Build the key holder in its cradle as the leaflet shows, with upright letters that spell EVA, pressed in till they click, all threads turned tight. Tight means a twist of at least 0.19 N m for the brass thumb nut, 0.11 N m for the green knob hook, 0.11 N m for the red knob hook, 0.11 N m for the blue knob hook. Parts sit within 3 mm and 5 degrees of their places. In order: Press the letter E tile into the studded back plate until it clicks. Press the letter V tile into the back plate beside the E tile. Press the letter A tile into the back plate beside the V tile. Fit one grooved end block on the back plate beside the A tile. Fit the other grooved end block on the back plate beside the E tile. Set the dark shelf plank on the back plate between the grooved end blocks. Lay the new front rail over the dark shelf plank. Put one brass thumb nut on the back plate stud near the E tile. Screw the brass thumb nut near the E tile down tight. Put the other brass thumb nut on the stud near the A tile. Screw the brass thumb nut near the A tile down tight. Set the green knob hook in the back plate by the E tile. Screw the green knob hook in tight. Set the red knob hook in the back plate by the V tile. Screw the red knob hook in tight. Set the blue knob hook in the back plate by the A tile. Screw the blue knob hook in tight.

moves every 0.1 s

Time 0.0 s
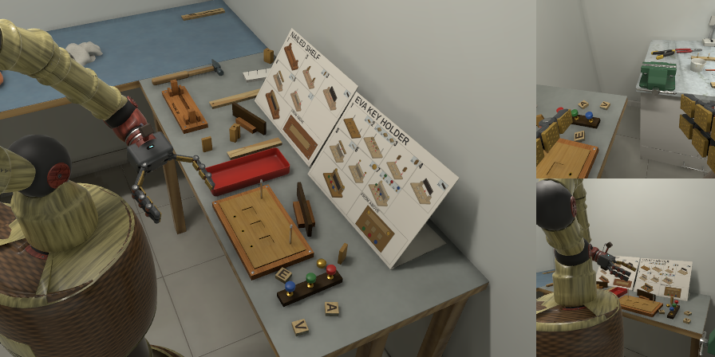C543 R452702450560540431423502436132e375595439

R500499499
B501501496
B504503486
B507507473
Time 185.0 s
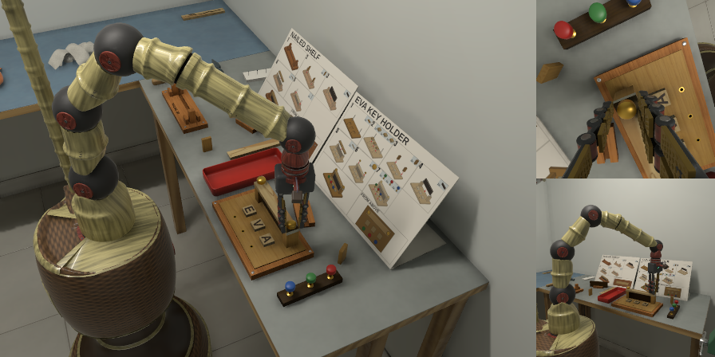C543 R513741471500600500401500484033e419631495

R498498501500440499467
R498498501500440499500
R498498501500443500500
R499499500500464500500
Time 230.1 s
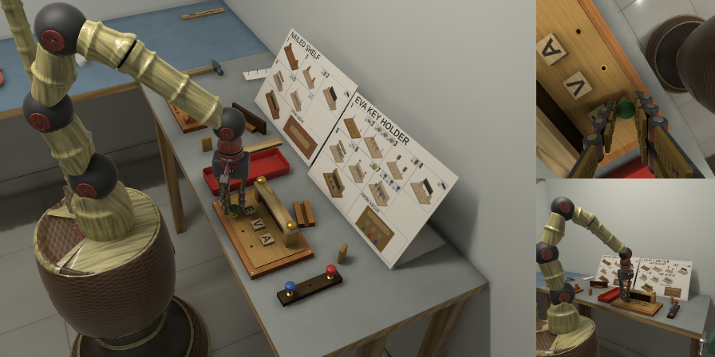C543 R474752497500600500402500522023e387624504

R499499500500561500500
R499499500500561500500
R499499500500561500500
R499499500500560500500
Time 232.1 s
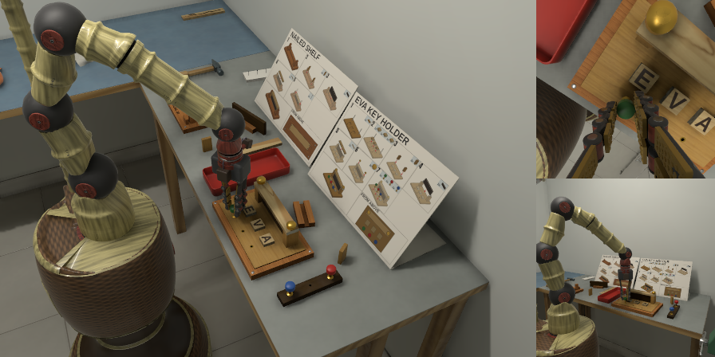C543 R474752497500600500583500444023e387624504

R499499499500561500500
R499499499500553501500
R499498499500512501500
R499498499500468500500
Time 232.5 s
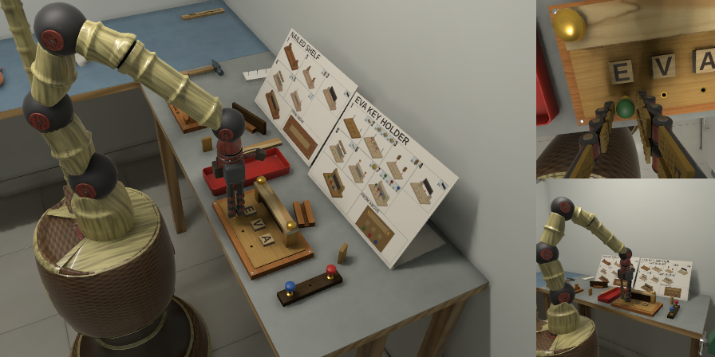C543 R474752497500600500537500407033e387624504

R499498500500444500500
R499498500500439500500
R500498500500439500500
R499499500500440499500
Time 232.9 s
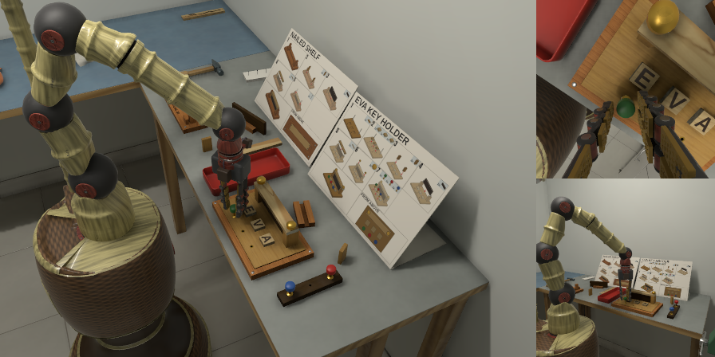C543 R474752497500600500594500465033e387624504

R499499500501440500500
R499499499501440500500
R500499499500440500500
R499499499500440500500
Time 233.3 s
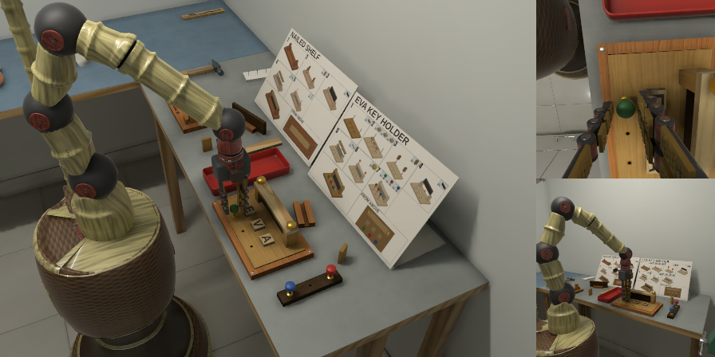C543 R474752497500600500587500549033e388624504

R499498500500439500500
R499498500500439500500
R499498500500440499500
R499499499501440500500
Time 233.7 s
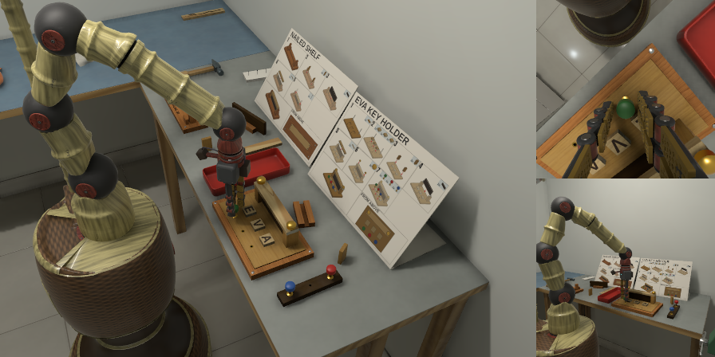C543 R474752497500600500518500598033e387624504

R499499499500440500500
R500499500500440500500
R499499500500440500500
R499499500500439500500
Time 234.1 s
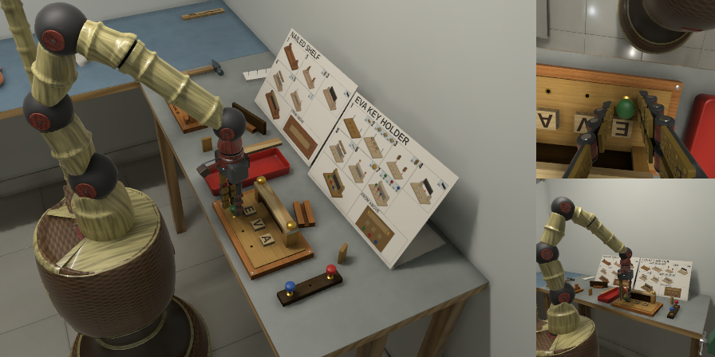C543 R474752497499600500436500577033e388624504

R499498499500439500500
R499498499501440500500
R499498500501440500500
R499499500500440499500
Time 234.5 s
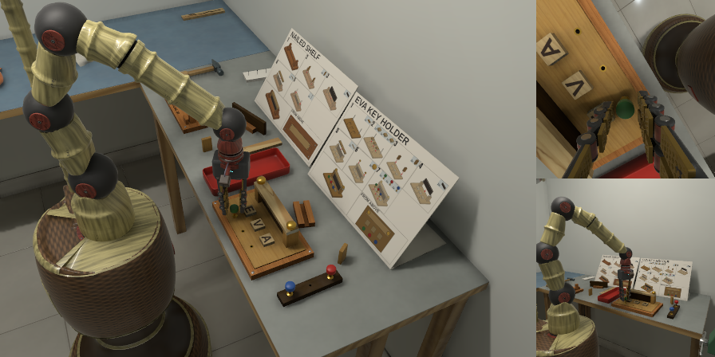C543 R474752497499600500401499511033e388624504

R499499500500440499500
R499499500500440500467
R499499499500439500500
R499499499500443500500
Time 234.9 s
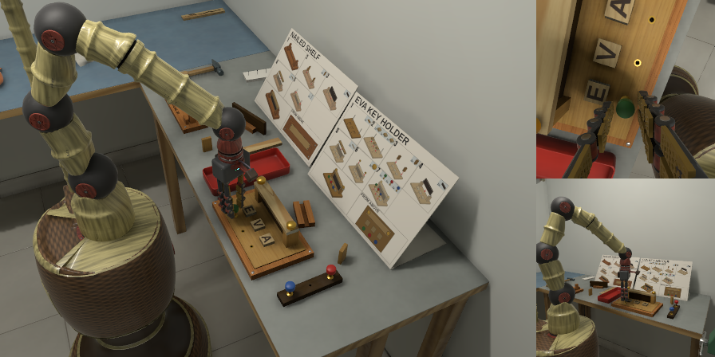C543 R474752497500600499428500431033e387624504

R499498499500464500500
R499498500
R498498499500498500500
hold
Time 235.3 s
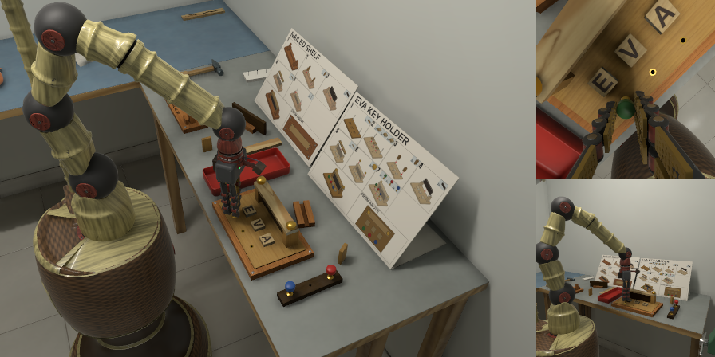C543 R474752497500600499464500407023e387624504

hold
hold
R499498499500524500500
R499499499500548500500
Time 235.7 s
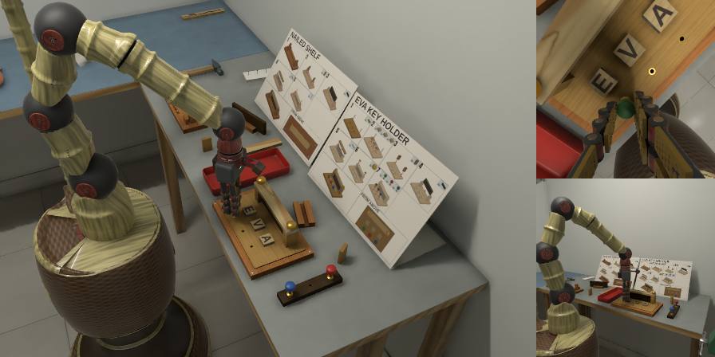C543 R474752497500600499453500412023e387624504

R499499499500560500500
R499499499500561500500
R498499499500561500500
R498499499500561500500
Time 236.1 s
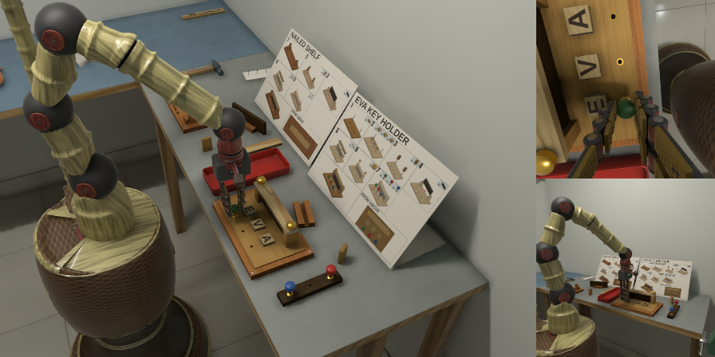C543 R474752497500600500402500479023e387624504

R499499500500561500500
R499499500500560500500
R499499500500560500500
R499499500500558500500
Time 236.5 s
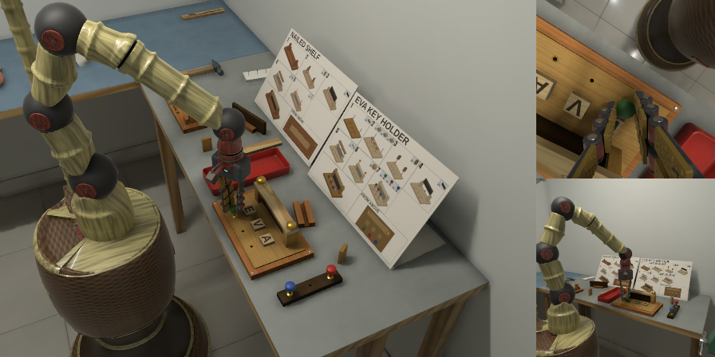C543 R474752497500600500421500562023e388624504

R499499500500544500500
R499499500500529500500
R499499500500522500500
R499499500500521500500
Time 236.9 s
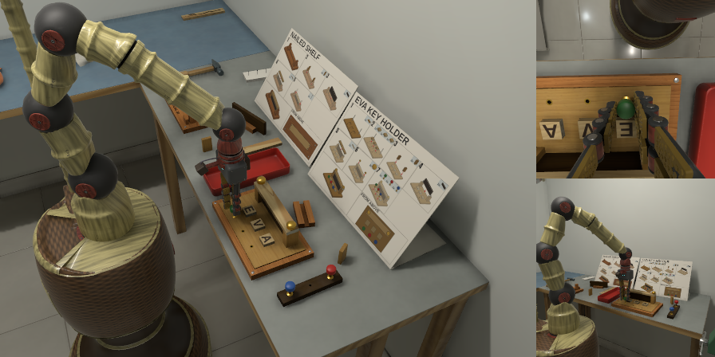C543 R474752497500600500458500591023e388624504

R499499500500520500500
R499499500500522500500
R499499500500536500500
R499499500500551500500
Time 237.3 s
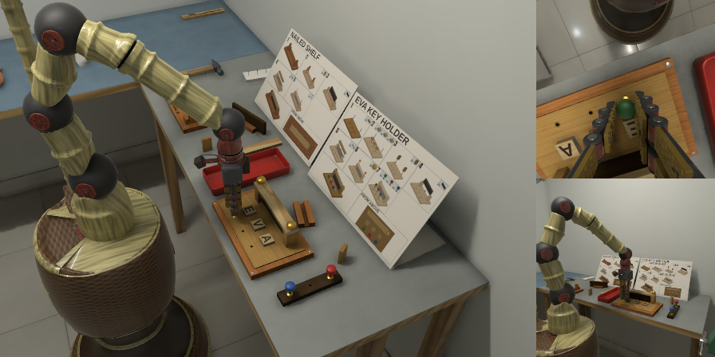C543 R474752497500600500499500600023e388624504

R499499500500558500500
R499499500500560500500
R499499500500561500500
R499499499500561500500
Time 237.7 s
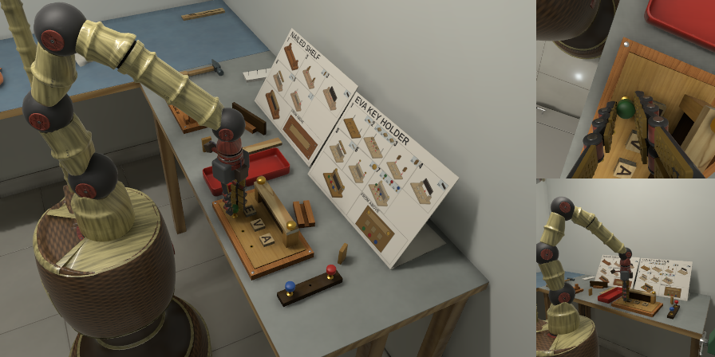C543 R474752497500600500575500566023e387624504

R499499499500560500500
R499499499500560501500
R499499499500560501500
R499499499500561500500
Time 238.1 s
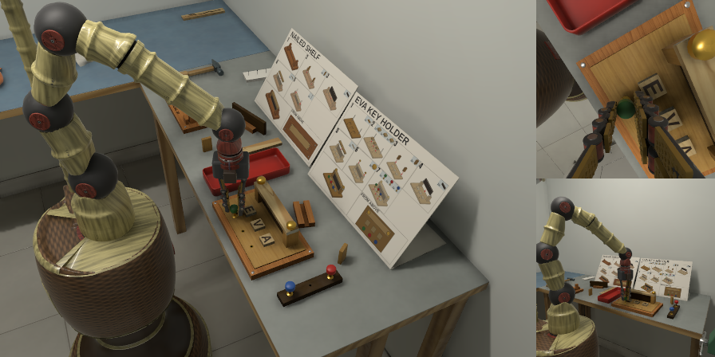C543 R474753497500600500599500485023e387624504

R499499499500561500500
R499499499500560501510
R499499499500560501500
R499499499500552500500
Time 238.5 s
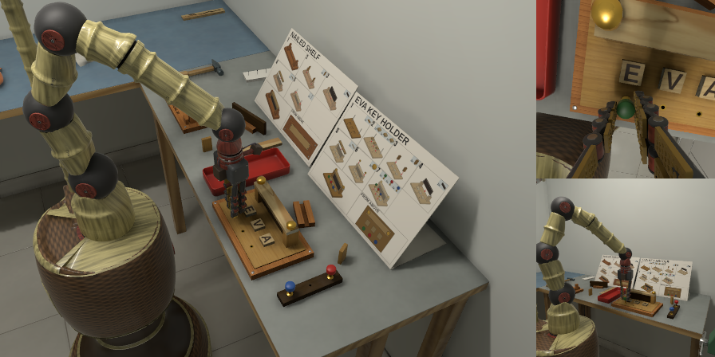C543 R474753497500600500552500414023e387624504

R499498499500512500500
R499498500500468500500
R500498500500445500500
R499499500500440500500
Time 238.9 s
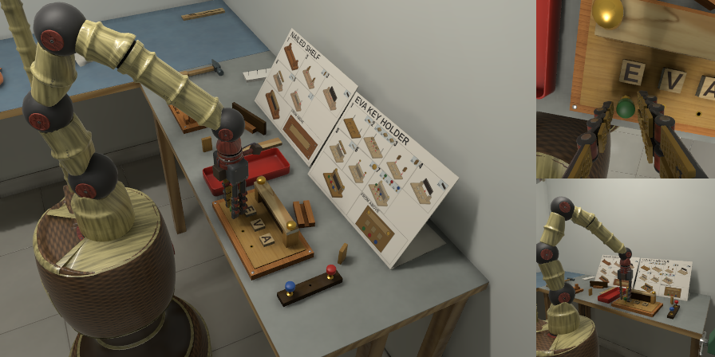C543 R474752497500600500569500428033e387624504

R499499499500439500500
R499499500500439500500
R499498500500440500500
R499498500500440500500
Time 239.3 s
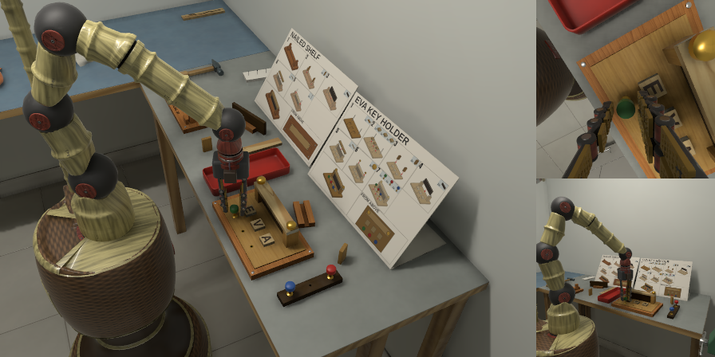C543 R474753497500600500600500497033e388624504

R499498499500440500500
R499499499501439500500
R499499499501439500500
R499499500500440500500
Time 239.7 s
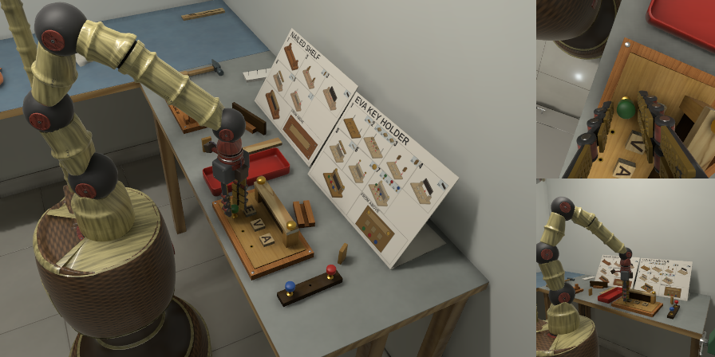C543 R474752497500600501558500582033e388624504

R500498500500440500500
R499498500500440500500
R499499499500440499500
R499499499500440499500
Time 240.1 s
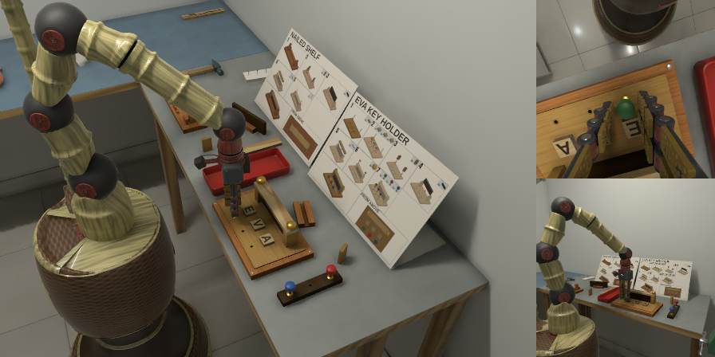C543 R474752497500600500475500597033e387624504

R499499500500439500500
R500498500500439500500
R500499500500440500500
R499498499500440500500
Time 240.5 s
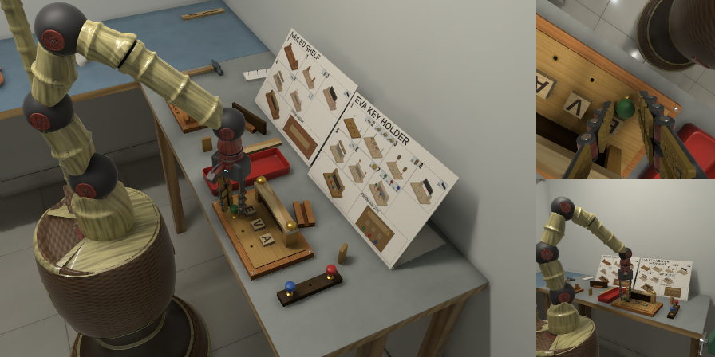C543 R474752497500600500409500542033e388624504

R498499499500440500500
R499498500500440500500
R499499500500440500500
R499499500501439500467
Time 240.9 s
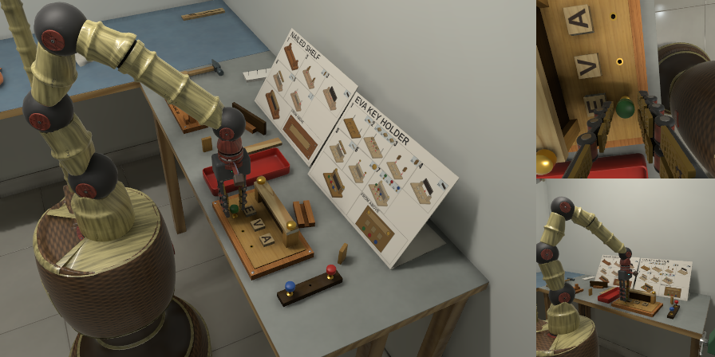C543 R474752497500600499409500458033e388624504

R499499499501439500500
R499498499500444500500
R499498500500464499500
hold
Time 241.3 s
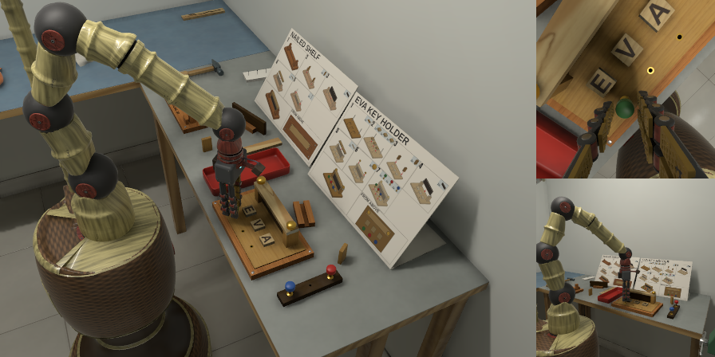C543 R474752497500600500462500408030e387624504

R499499500500498500500
hold
hold
hold
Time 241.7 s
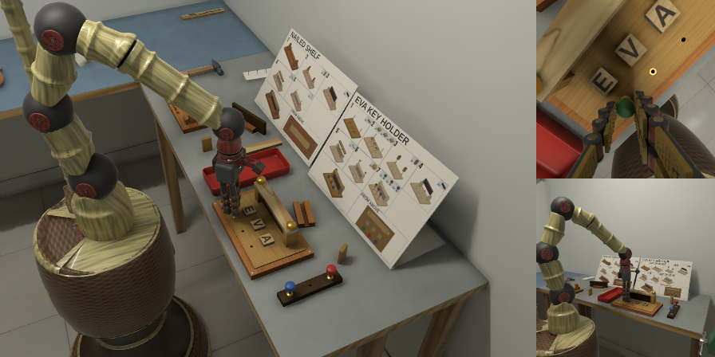C543 R474752497500600500463500407023e387624504

R499499499500524500500
R499499499500548500500
R499500499500559500500
R499500499500560500500
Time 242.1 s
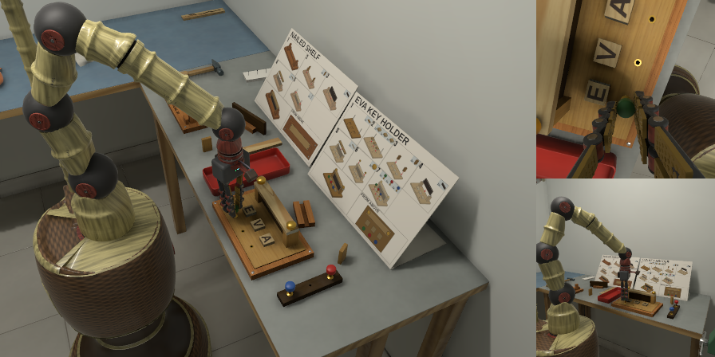C543 R474752497500600500420500440023e387624504

R499499499500561500500
R499499499500561500500
R499499499500560500500
R499499499500557501500
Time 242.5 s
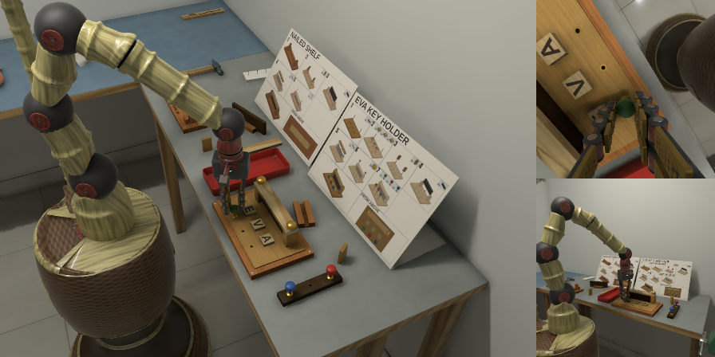C543 R474752497500600500403500523023e387624504

R499499499500544501500
R498499499500530500500
R498499499500522500500
R498499499500520501500
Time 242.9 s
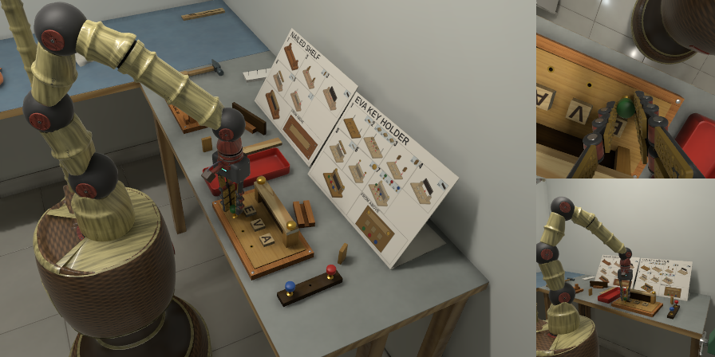C543 R474752497500600500424500565023e387624504

R498499499500520501500
R498499499500522500500
R498499499500536500500
R498500499500551501500
